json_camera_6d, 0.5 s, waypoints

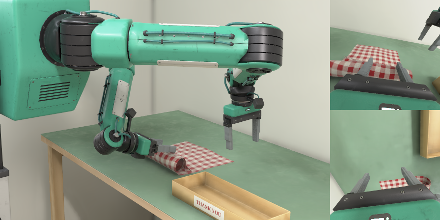R 237 96 1628, 5 96 29, -84 20 -51, 95. L 1 114 1710, 82 11 57, 54 21 -82, 70. Base. Camera 611, 1 -97 -25
{"right": {"position": [0.237, 0.096, 1.628], "rotation": [0.545, 0.215, -0.810, -0.836, 0.202, -0.509], "gripper": 0.095}, "left": {"position": [0.001, 0.114, 1.710], "rotation": [0.208, -0.972, -0.110, 0.540, 0.208, -0.816], "gripper": 0.070}, "base": [0.000, 0.000, 0.000]}

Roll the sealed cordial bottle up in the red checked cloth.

{"right": {"position": [0.237, 0.096, 1.627], "rotation": [0.545, 0.215, -0.810, -0.836, 0.202, -0.509], "gripper": 0.095}, "left": {"position": [0.000, 0.122, 1.711], "rotation": [0.211, -0.971, -0.112, 0.533, 0.210, -0.820], "gripper": 0.069}, "base": [0.000, 0.000, 0.000]}
